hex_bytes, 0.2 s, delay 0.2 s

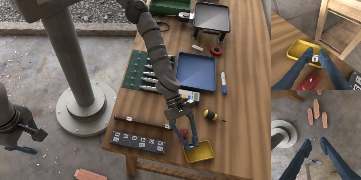R -303 621 218, 0 100 0, -21 0 -98, 23. L 226 768 267, 36 45 -82, -92 0 -40, 15. Camera 803, 1 83 56, 100 -1 0

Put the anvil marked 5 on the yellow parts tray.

800800800800800800CFB800800800800800800C20
